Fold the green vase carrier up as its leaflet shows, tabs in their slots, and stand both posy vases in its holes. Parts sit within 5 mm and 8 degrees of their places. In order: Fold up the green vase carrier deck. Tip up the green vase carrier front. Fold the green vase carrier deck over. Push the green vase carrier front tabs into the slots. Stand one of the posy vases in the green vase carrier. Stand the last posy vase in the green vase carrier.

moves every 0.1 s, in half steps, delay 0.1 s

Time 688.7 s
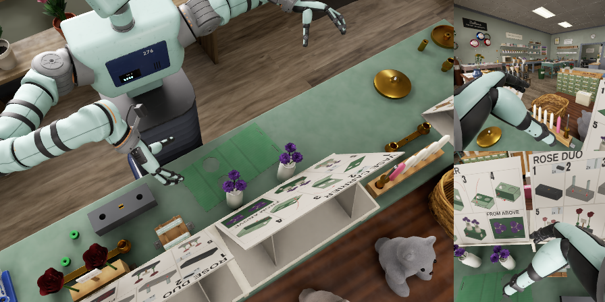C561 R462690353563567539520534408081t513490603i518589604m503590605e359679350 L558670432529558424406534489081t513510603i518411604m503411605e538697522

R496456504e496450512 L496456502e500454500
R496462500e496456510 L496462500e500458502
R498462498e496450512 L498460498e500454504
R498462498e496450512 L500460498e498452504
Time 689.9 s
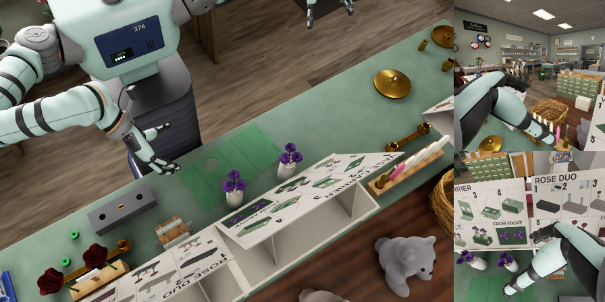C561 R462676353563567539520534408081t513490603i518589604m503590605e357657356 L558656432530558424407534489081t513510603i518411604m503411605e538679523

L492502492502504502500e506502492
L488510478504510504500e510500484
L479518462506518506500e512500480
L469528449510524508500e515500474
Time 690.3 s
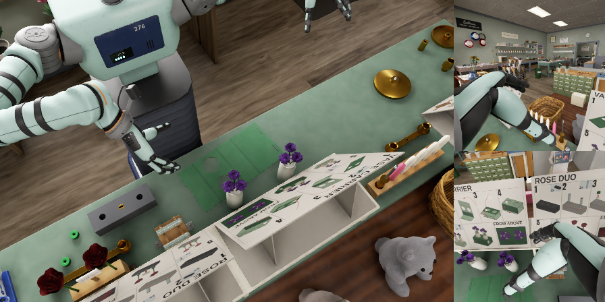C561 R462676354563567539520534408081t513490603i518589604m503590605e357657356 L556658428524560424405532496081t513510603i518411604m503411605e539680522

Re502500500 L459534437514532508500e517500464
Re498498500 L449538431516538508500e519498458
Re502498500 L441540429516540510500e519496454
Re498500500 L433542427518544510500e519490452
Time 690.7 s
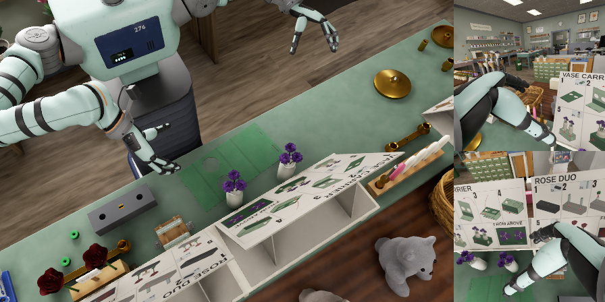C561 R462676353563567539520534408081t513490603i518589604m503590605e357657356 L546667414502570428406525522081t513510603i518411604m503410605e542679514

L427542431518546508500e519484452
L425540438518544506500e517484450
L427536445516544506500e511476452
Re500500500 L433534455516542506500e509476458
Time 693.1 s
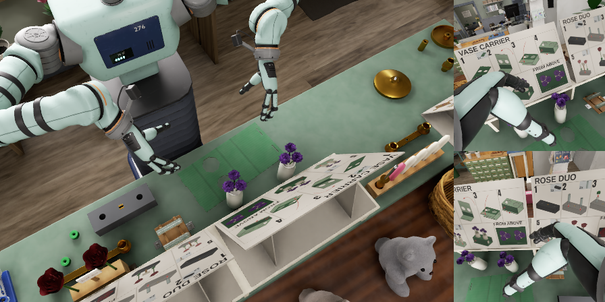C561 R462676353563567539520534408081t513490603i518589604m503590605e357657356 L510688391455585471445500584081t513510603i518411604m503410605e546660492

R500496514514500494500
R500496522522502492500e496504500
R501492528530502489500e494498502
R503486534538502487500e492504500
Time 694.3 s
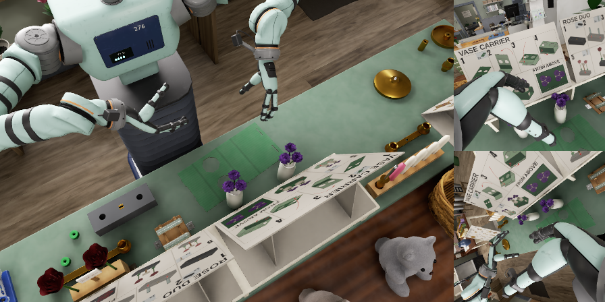C561 R465658371581485556531593480081t513490603i518589604m503590605e350662356 L510688391455585471445500584081t513510603i518411604m503410605e546660492

R490428476614522490500e478518502
R485434458620522492500e480520502
R483448440626522493500e478524502
R481466426630522497500e476520504
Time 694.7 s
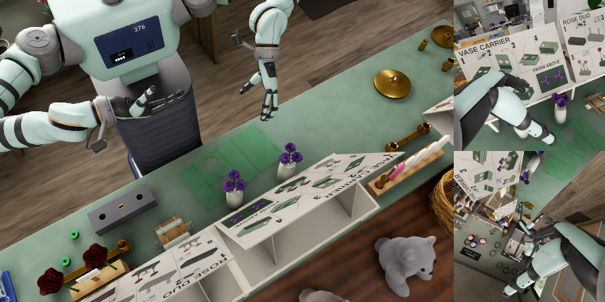C561 R463642365584447509542575551081t513490603i518589604m503590605e345665357 L510688391455585471445500584081t513510603i518411604m503410605e546660492

R478484418632522501500
R474506415632522503500
R472530417634522503500
R471548427634520505500
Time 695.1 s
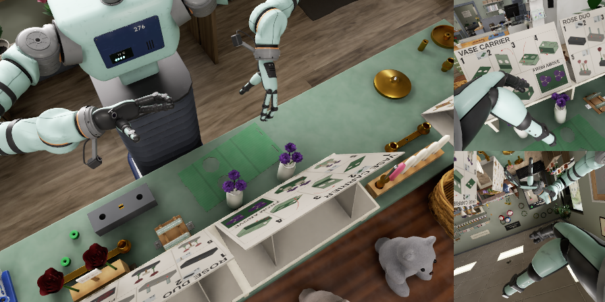C561 R458640345580470447555501583081t513490603i518589604m503590605e340668358 L510688391455585471445500584081t513510603i518411604m503410605e546660492

R469564441632520507500e476514508
R467576459628520509500e482520506
R466584477624518511500e478514508
R466584497618516514500e482508508
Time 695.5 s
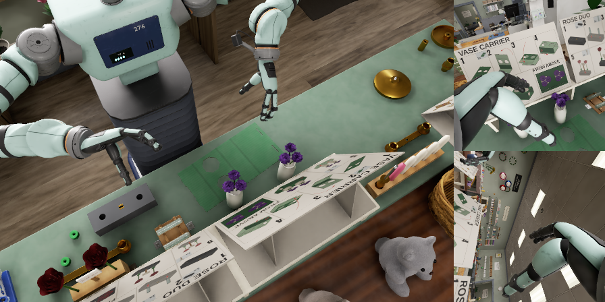C561 R451656331570537439567435537081t513490603i518589604m503590605e335671360 L510688391455585471445500584081t513510603i518411604m503410605e546660492

R466578515612514516500e482506508
R465572529606514516500e482508508
R465564541598512518500e482506508
R467552551590510518500e484502508
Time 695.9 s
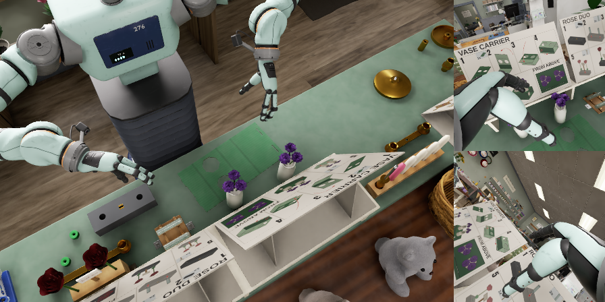C561 R444676334560579485573439468081t513490603i518589604m503590605e331673362 L510689391455585471445500584081t513510603i518411604m503410605e546660492

R467540553582508518500e490504506
R469530553574506518500e494504504
R471522553566504519500e492504504
R475512547556502517500e492500504
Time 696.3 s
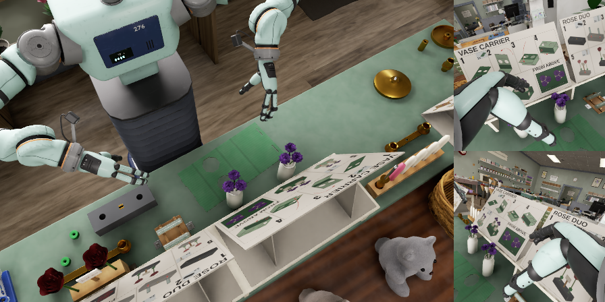C561 R436687347550579535574481436081t513490603i518589604m503590605e327674364 L510689391455585471445500584081t513510603i518411604m503410605e546660492

R477506540546500513500e498504502
R481502534538500511500e496504502
R485500528528500509500e496502502
R490498520518500506500
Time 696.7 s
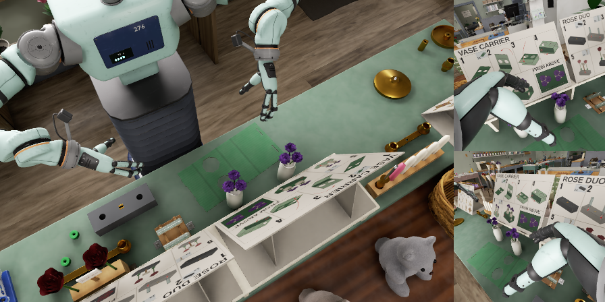C561 R431689357544565562574514434081t513490603i518589604m503590605e325675366 L510689391455585471445500584081t513510603i518411604m503410605e546661492

R494498512510498504500
R496498506504498502500
hold
hold
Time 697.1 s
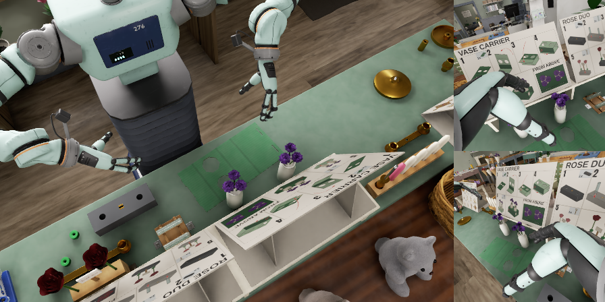C561 R430689360541560568573522436081t513490603i518589604m503590605e325674366 L510688391455585471445500584081t513510603i518411604m503410605e546660492

hold
hold
R498494502
R498494504
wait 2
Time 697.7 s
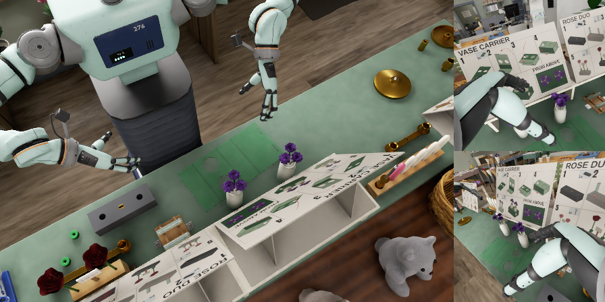C561 R430689360541560568573522436081t513490603i518589604m503590605e325674366 L510688391455585471445500584081t513510603i518411604m503410605e546660492

hold
Lm500501500
Li498500500m500513500
Li497500500m500540488
Li496500500m501547471
Li497500500m502536460
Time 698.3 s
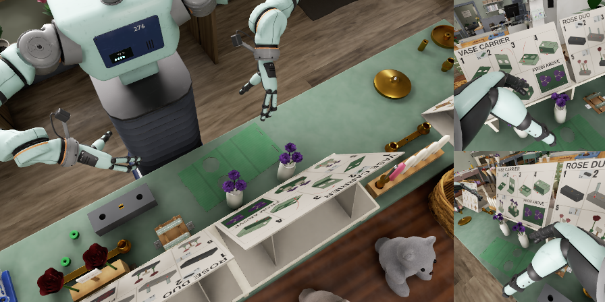C561 R430689361541560568573522436081t513490603i518589604m503590605e325674366 L510688391455585471445500584079t513510603i516411604m503427604e546660492

Lm502516468
Li499500500
hold
hold
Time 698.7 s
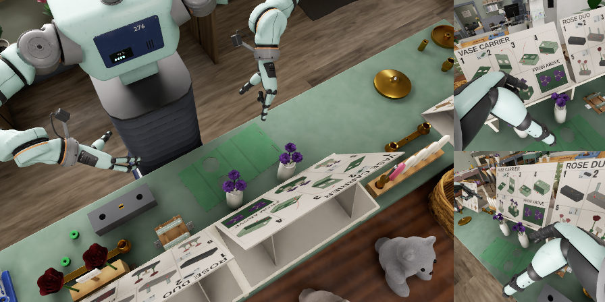C561 R430689361541560568573522436081t513490603i518589604m503590605e325674366 L510688391455585471445500584061t513511603i513411604m505463564e546660492

Rt504502501i500502499
Rt528520501i501508497m500507499
Rt548546491i503522487m500517496
Rt545568474i504529480m500529488
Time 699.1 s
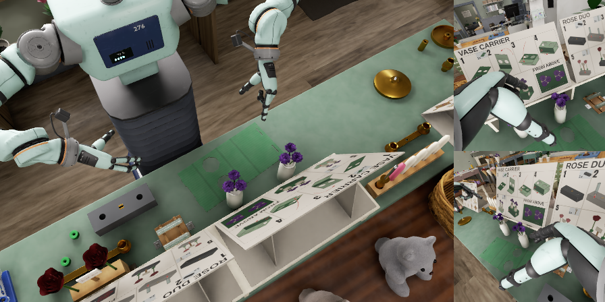C561 R430689361541560568573522436081t520493605i518590604m503591605e325674366 L510688391455585471445500584061t513510603i513411604m505463562e546660492

Rt515576461i504524481m500527486
Rt489559466i502515486m500521485
Ri501505494m500512490
Rt487511495i501500499m500504496
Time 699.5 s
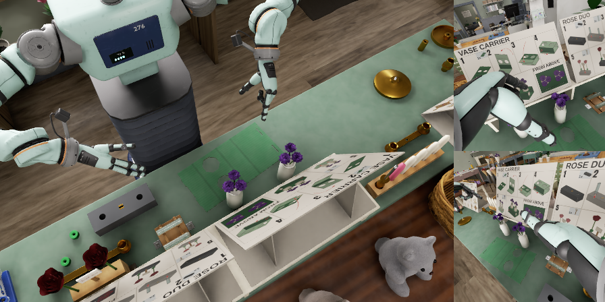C561 R430689360541560568573522436030t558579566i522620583m503625589e325674366 L510688391455585471445500584061t513510603i513411604m505463562e546660492

Rt496498505i501493507m500484512
Rt493491511i502484514m501435517
Rt487486513i502479516m501410485
Rt480485511m501427455
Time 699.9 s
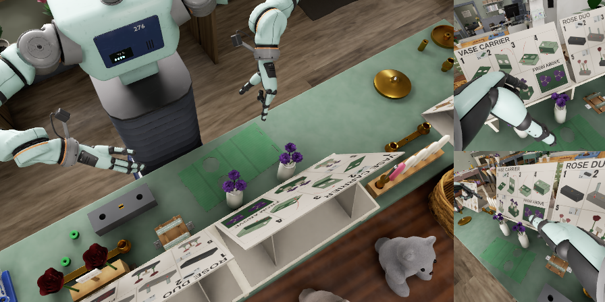C561 R430689361541560568573522436006t546580572i524610592m504587606e325674366 L510688391455585471445500584061t513510603i513411604m505463562e546660492

Rt483489505
Rt490495501i500492503
hold
Rt500498501m500501495
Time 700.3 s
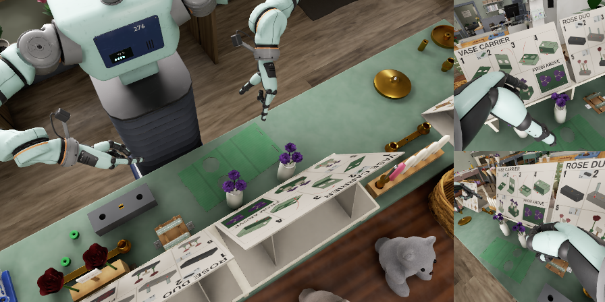C561 R430689361541560568573522436000t527568579i525595601m504533557e325674366 L510688391455585471445500584061t513510603i513411604m505463562e546660492

B499503500
Rt500498501 B496512501
B491523503
B487534504
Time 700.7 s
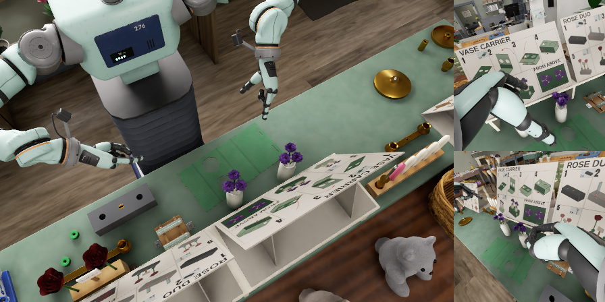C561 R431689362542560569574522436000t527566580i525592601m504534553e327674368 L512688392456585471445500584061t513510603i513411604m505463562e548660494

B484544505
B482552506
B480556506
B479557506
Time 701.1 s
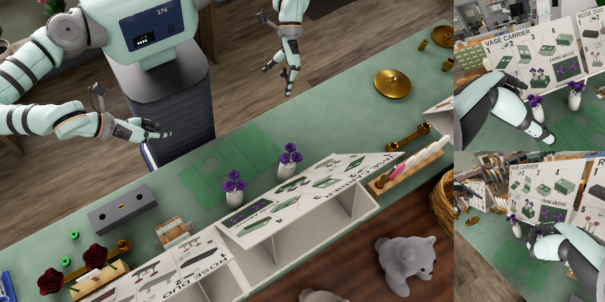C561 R449688380540561569575522437000t527566580i525592601m504534553e342674381 L529688412456585470444500583061t513510603i513411604m505463562e561660511

B480556506
L494496498 B481552506
B484544505
B487535504
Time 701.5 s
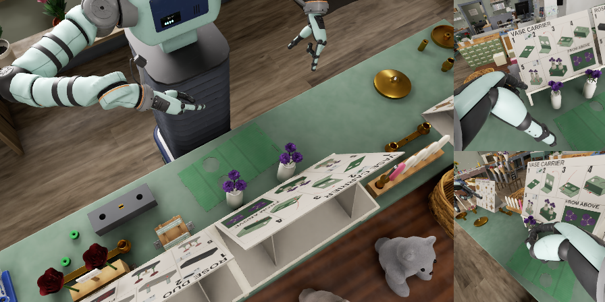C561 R469688400539561569576522439000t527566580i525592601m504534553e361674399 L548688433456584469442500582061t513510603i513411604m505463562e578660532

B491524503
B496511501
hold
hold
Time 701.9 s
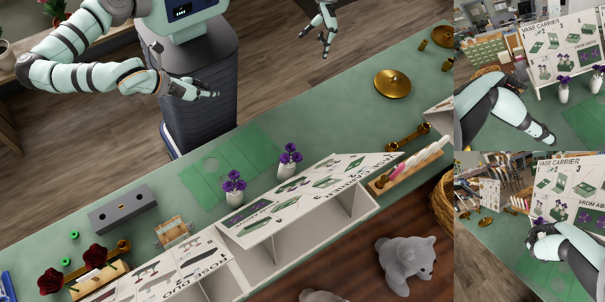C561 R476688407538561570576522439000t527566580i525592601m504534553e369674407 L555688441456584469442500581061t513510603i513411604m505463562e585661541

hold
hold
hold
hold
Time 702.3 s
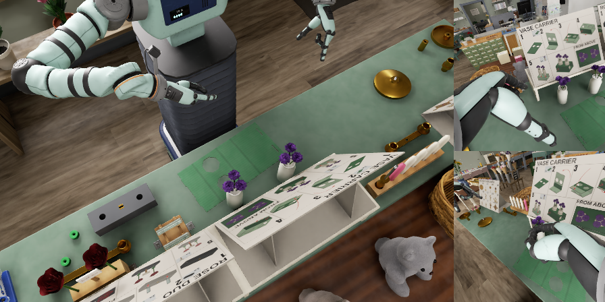C561 R474689405538560570576522439000t527566580i525592601m504534553e369674407 L553688439457585469442500581061t513510603i513411604m505463562e585660542

hold
hold
R486522486 L469522475t500499500i500501500
R476546478 L445548453t500494501i500506501
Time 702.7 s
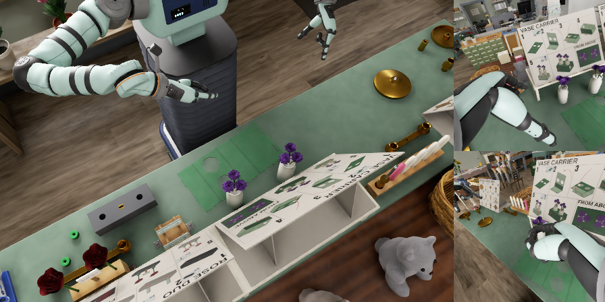C561 R475689406538561570576522439000t527566580i525592601m504534553e370674407 L553689439457585469442500581061t513510603i513411604m505463562e585660542

R473554475 L437554445t500491499i500511497
R475554472498500502500 L437554447t500488495i500515490
R475554474 L437554449t500487488i500513487
R476554478 L439554449498498500500t500489488i500510490
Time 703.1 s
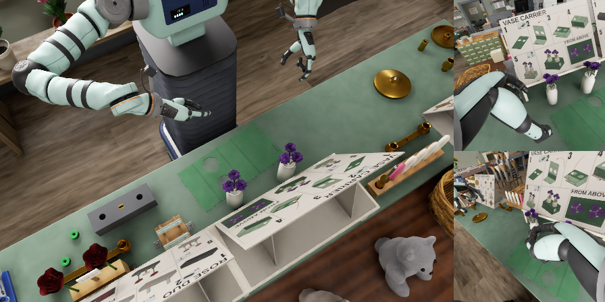C561 R469702399538561570576522439000t527566580i525592601m504534553e366679409 L539702427456585470442499581041t513499601i513427599m505463562e588670523

R476552478 L439554449t500490491i500503495
R476552476498498502500 L439554449t500496496i500503499
R475554474 L439556447t500497499
R477554474 L439556447500498498500t500498499
